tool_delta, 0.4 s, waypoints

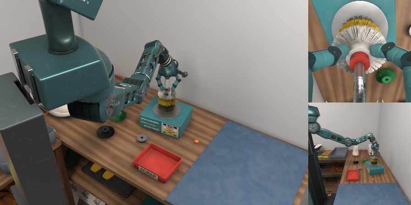R 66 850 1239, 0 100 0, -92 0 -39, 36, tips 0 -26 152, 22 13 153, -24 14 152. Base. Camera 1839, 0 60 80, 100 0 0

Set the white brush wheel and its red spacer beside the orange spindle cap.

R500500456500500500483t500511496i490494495m510494495 B500500500
